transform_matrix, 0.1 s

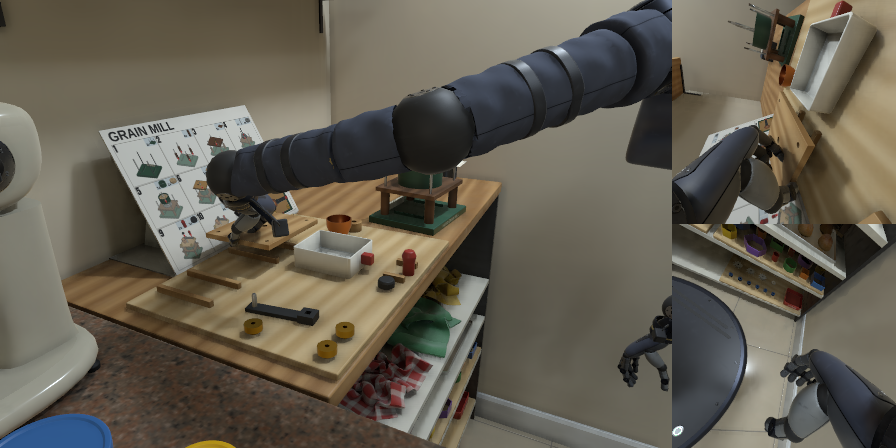R 96 -290 488, -37 0 -93, 93 0 -37, 60, tips 15 9 125, 21 84 126, 4 85 125, -12 85 122, -28 87 109. L 597 544 972, 58 11 -81, -29 95 -8, 20, tips 15 -24 124, 14 -71 125, 6 -45 63, -10 -42 56, -22 -42 51. Camera -155 956 1308, 71 -61 -35, -65 -76 -1
right matrix: 0.002 0.928 -0.372 0.096 1.000 -0.001 0.002 -0.290 0.001 -0.372 -0.928 0.488; gripper: 0.060; thumb: 0.015 0.009 0.125; index: 0.021 0.084 0.126; middle: 0.004 0.085 0.125; ring: -0.012 0.085 0.122; little: -0.028 0.087 0.109
left matrix: -0.760 -0.287 0.583 0.597 -0.278 0.955 0.107 0.544 -0.587 -0.081 -0.806 0.972; gripper: 0.020; thumb: 0.015 -0.024 0.124; index: 0.014 -0.071 0.125; middle: 0.006 -0.045 0.063; ring: -0.010 -0.042 0.056; little: -0.022 -0.042 0.051

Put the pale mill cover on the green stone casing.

right middle: 0.004 0.084 0.125; little: -0.027 0.087 0.109
left matrix: -0.762 -0.279 0.584 0.596 -0.279 0.956 0.092 0.537 -0.584 -0.093 -0.806 0.999; gripper: 0.004; thumb: 0.018 -0.048 0.117; index: 0.018 -0.048 0.118; middle: 0.007 -0.044 0.063; little: -0.021 -0.042 0.051
